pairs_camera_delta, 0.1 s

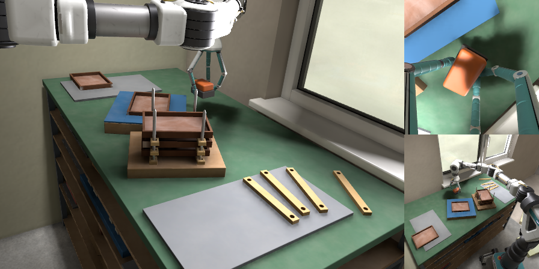R 15 -151 1198, -7 90 43, 83 -18 52, 36, tips 0 -42 199, 6 15 194, -5 15 194. Base. Camera 1290, 8 -89 -44

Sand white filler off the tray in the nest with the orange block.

position x=-65 y=-15 z=-12 rotation rx=-0.3 ry=-6.6 rz=-3.7 grip=-15 thumb thumb_x=+0 thumb_y=+33 thumb_z=-8 index index_x=-13 index_y=-20 index_z=-8 middle middle_x=+13 middle_y=-22 middle_z=-9 | base forward=+0 left=+0 turn_left=+0.0
